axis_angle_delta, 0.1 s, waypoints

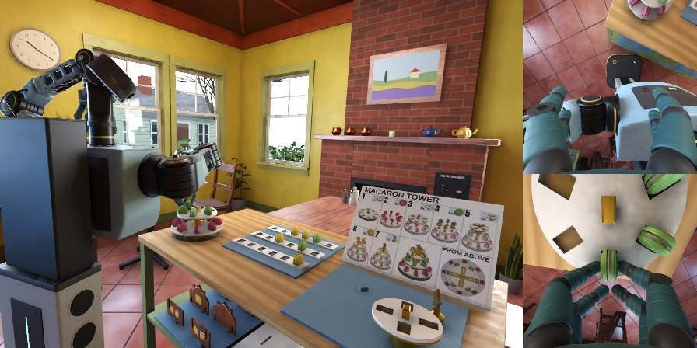R 527 77 119, 1 0 -100, -98 21 -1, 18, tips 19 -18 131, 19 17 131, -19 10 129, -19 -9 128. L 179 183 452, 0 0 -100, 0 -100 0, 112, tips 19 66 131, 19 -66 131, -19 -66 131, -19 66 131. Base. Camera -514 -678 451, 93 34 -14, 35 -94 3

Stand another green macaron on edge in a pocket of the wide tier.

right position: 0.1 0.0 0.3; gripper: 2.5; thumb: 0.0 -0.4 0.0; index: 0.0 0.4 0.0; middle: 0.0 0.5 0.1; ring: 0.0 -0.5 0.1
left position: 0.0 0.0 0.0; rotation: 0.93 -0.17 0.31 0.2
base: 0.0 0.0 0.0
